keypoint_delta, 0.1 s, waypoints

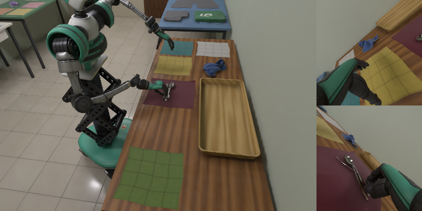R 10 865 1101, 48 88 0, 86 -47 22, 1, tips 16 37 124, 20 55 126, 4 50 125, -12 51 122, -27 50 109. L 24 757 1523, 0 100 0, -99 0 16, 96, tips 15 12 123, 21 -106 124, 4 -106 125, -13 -107 122, -28 -104 102. Base. Camera 1680, -2 66 75, 100 3 0

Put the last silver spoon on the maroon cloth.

R500501499495501501503497503t499499500i500502500m500502500r500503500l500503500 L501499499499500501499501499 B500499500
